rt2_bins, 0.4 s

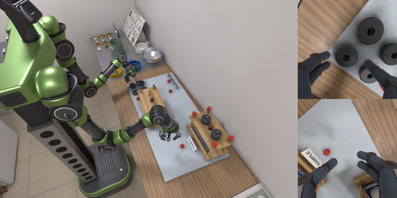R 500 -336 149, -1 1 -100, -86 51 1, 41, tips 0 -30 146, 12 29 147, -12 28 146. L 476 296 56, 1 0 -100, 54 -84 0, 72, tips 0 45 146, 12 -44 147, -12 -44 147. Base. Camera 230 -763 1085, 22 61 -76, 92 -38 -4

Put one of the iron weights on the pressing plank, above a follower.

0 128 124 120 128 127 126 171 128 128 128 128 128 128 128 128 128 128 128 128 128 128 128 109 128 128 128 128 128 128 128 128 128 128 128 128
